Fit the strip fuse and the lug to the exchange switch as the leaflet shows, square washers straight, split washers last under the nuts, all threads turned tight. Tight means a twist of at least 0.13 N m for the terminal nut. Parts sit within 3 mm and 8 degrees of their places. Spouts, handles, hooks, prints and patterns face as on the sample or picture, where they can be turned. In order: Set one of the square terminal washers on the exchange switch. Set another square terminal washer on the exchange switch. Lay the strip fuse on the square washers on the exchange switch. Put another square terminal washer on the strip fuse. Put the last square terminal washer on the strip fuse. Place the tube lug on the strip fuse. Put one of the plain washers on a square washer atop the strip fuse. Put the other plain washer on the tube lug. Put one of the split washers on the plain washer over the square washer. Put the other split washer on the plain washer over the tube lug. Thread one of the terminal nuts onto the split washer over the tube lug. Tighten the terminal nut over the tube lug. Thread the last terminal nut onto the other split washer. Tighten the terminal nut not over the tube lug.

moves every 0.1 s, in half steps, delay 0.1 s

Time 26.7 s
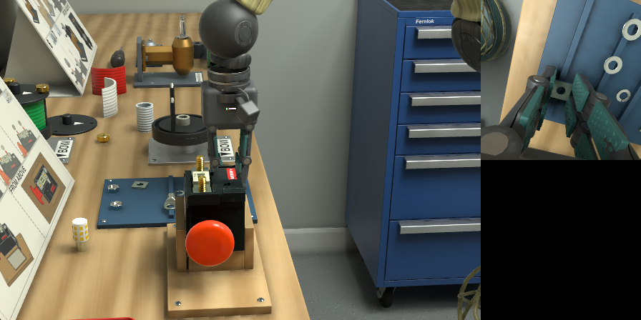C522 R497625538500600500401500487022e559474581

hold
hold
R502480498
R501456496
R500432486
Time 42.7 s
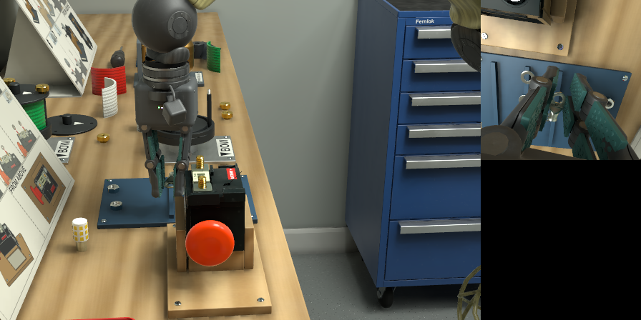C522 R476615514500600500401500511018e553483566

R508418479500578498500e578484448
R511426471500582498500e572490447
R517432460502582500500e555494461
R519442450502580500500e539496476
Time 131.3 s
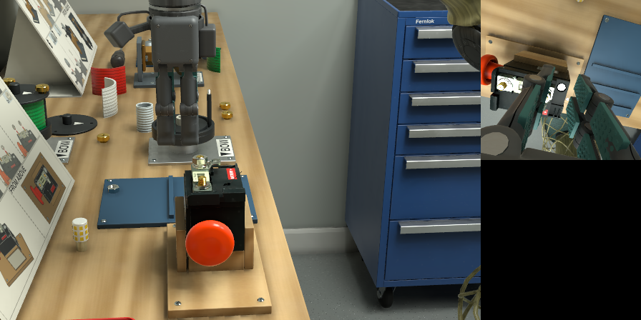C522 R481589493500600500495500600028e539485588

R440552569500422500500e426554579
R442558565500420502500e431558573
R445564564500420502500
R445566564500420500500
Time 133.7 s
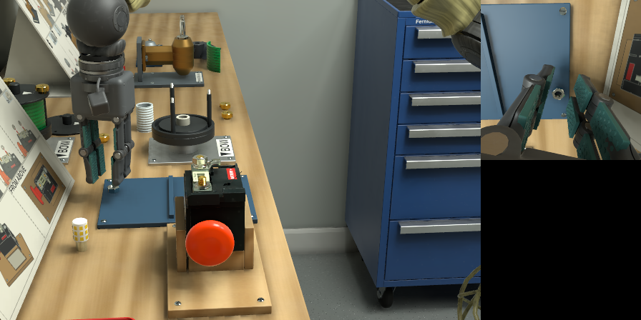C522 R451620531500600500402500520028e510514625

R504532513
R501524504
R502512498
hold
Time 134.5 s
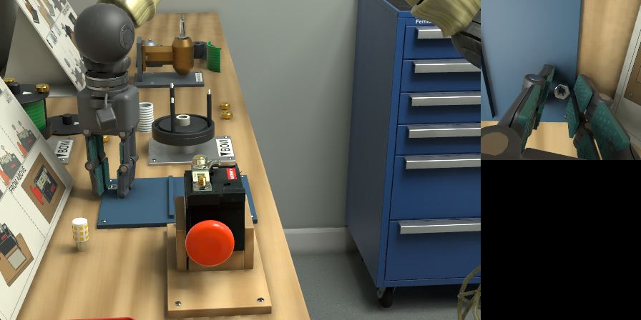C522 R452627535500600500401500517028e509515626

hold
hold
hold
R502478498500498500500e503498509
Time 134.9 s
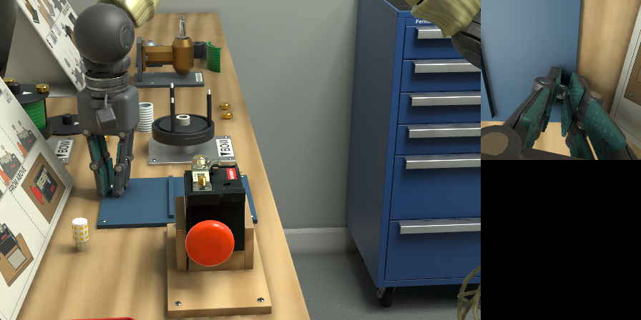C522 R452627535500600500401500517013e509516626

R505452495500492500500e508490514
R513424482500466500500e512484512
R522412467500438500500e511486508
R532416453500420500500e506492499
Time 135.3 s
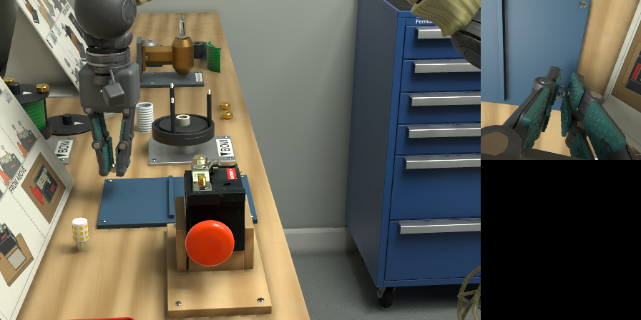C522 R454615532500600500400500499013e510514629

R538426444500412500500e500498490
R541442438500410500500e495504481
R543450436500410500500e492506476
R543460436500410500500e491508472
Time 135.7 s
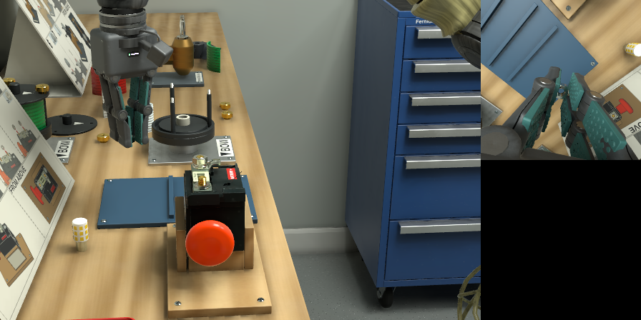C522 R462600520500600500422500438013e511513627

R543464436498408500500e491510468
R544468434498410500500e490512466
R544472434500410500500e488514461
R546474433500408500500e489514456
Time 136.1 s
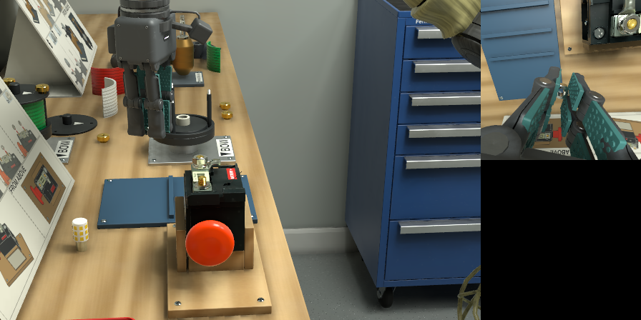C522 R471592506500600500480500402013e509515620

R548478431500410500500e492516452
R551480425498410500500e493514446
R554486422498410500500e492516440
R554492422500418500500e495516436
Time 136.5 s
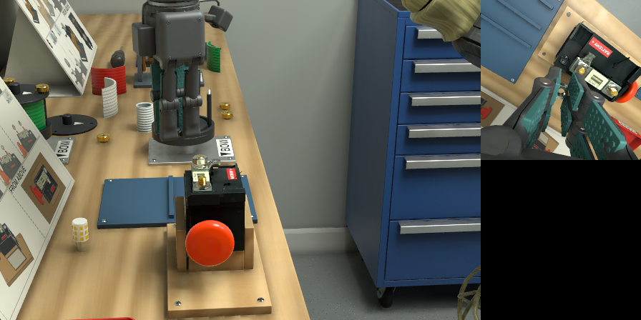C522 R482587490500600500547500412013e507518609

R549500427500430500500e496518439
R536510445498450500500e496518455
R524520468498468500500
R510514488498484500500
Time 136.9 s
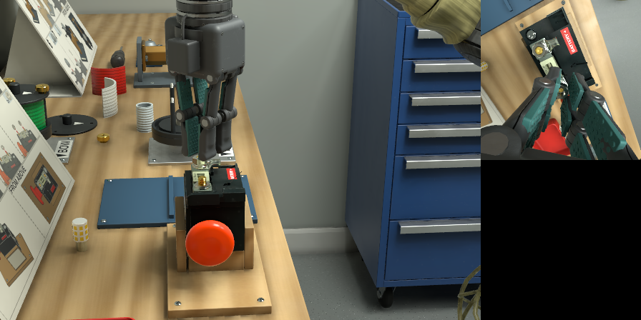C522 R491588476500600500582500442013e506521596

R503504496
hold
hold
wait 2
R500500502
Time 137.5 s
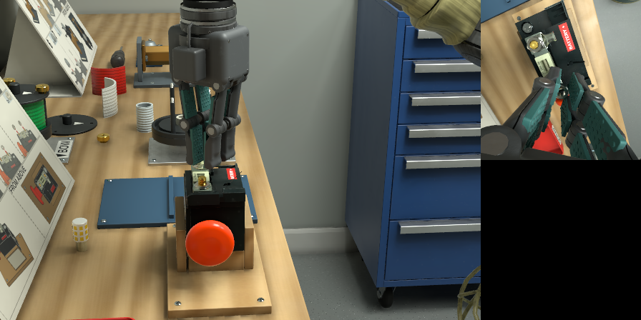C522 R492590475500600500584500446013e505522594

hold
hold
R500500500
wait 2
R493510495
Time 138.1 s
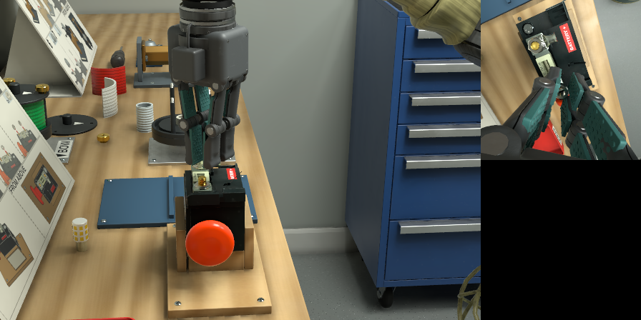C522 R492590475500600500584500446013e505522595

R484520489
R487526492
R494524497
hold
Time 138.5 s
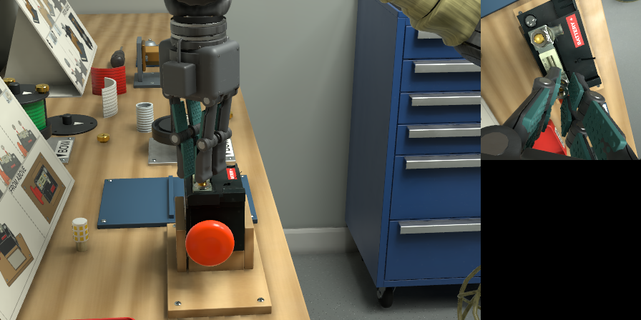C522 R489594474500600500584500446013e505524593

R500504500
hold
hold
R500504500500544500500e507490497
R500504500500588500500
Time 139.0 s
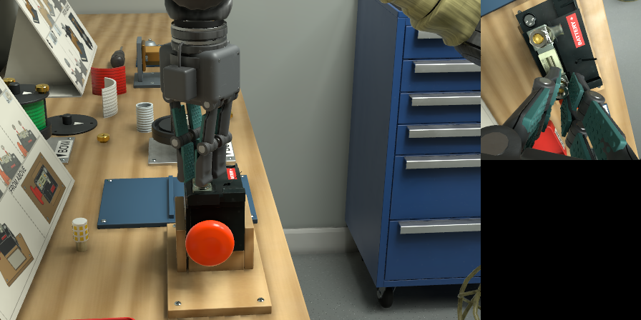C522 R489595474500600500582500442013e504525593

R500504500502606500500e520468489
R500504500502610500500
R500504500500612500500
R500504500500610498500e529462487
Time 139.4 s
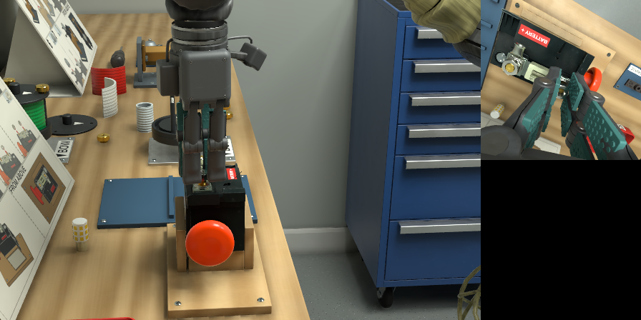C522 R489595474500600499516500401013e509518591

R500504500502610498500e529464485
R500504498502612498500
R502504498502612500500e536458480
R502504498502612500500
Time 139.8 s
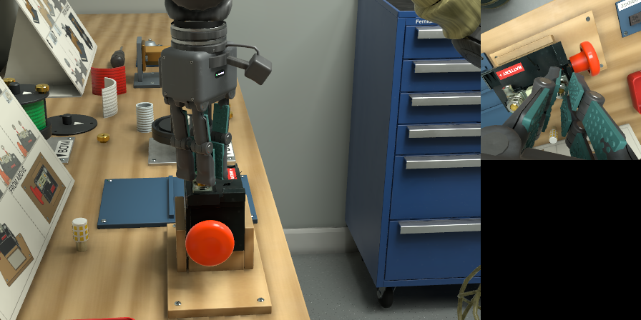C522 R489595474500600499446500416013e516509588

R500502498500614498500
R500502498502616500500e546458469
R502502498502616500500
R502502498500616498500
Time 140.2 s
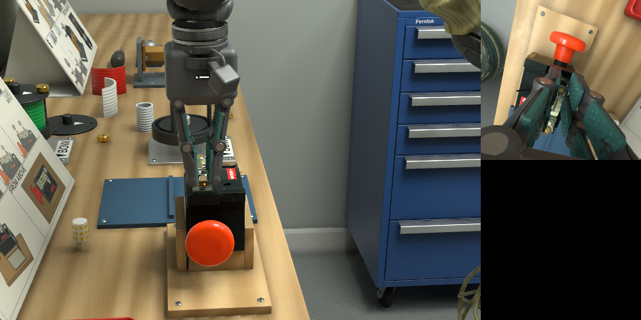C522 R489595474500600500400500498013e525500583

R502504498500616498500
R502504498502616500500e558466457
R502502498502614500500
R502502498500616498500
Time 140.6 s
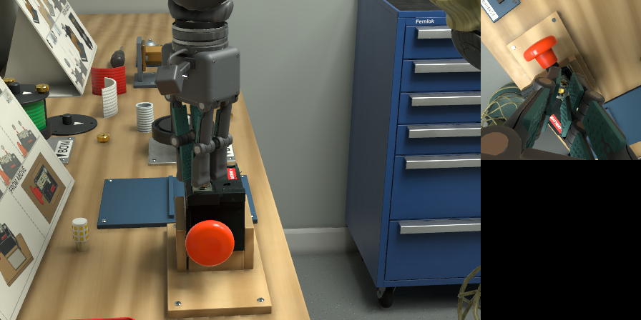C522 R489595474500600500434500575013e537491575

R502504498500616498500
R503504496502614498500e562482444
R503504496502614498500
R503504496502616500500
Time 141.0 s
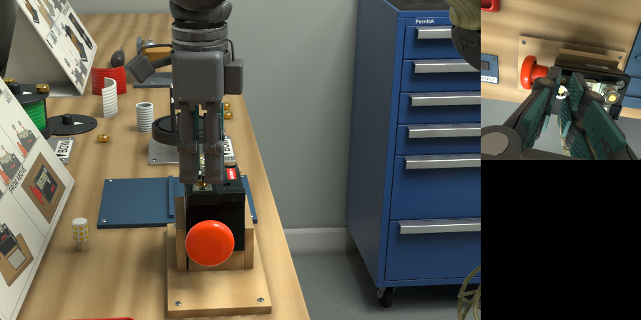C522 R489595474500600500516500599013e550486564

R503504496502616500500e567496440
R503504496500616500500
R503504496500608500500e544502457
R503504496502596498500e523504473
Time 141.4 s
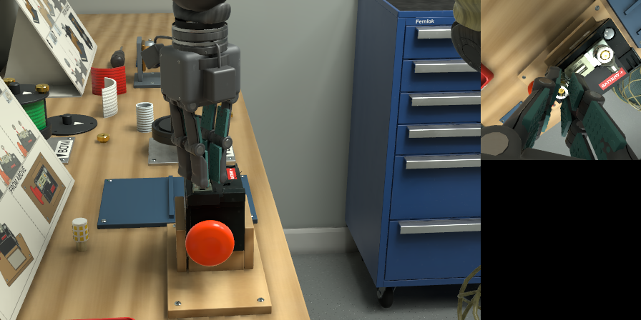C522 R489595474500600500586500551013e565484552

R501504496500588498500e510504488
R503504496500556500500
hold
hold
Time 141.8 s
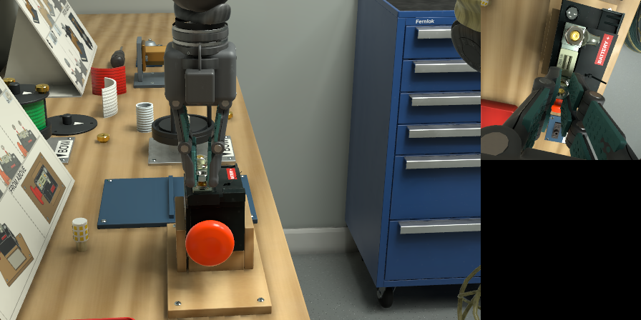C522 R489595474500600500600500502013e569485548

R503502496500498500512
hold
hold
hold
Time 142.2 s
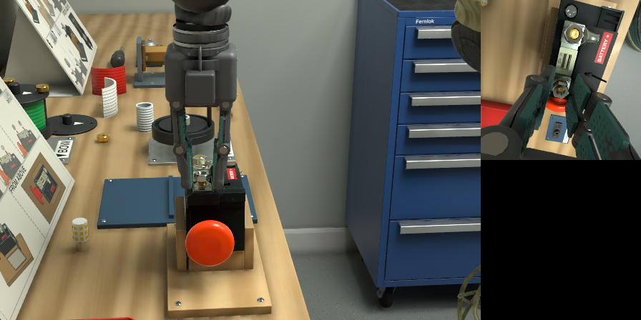C522 R490595474500600500600500502025e569485547

R500500502500494500500
R500498502500456500500e469496529
R500496500500412500500
R498494502498390500500
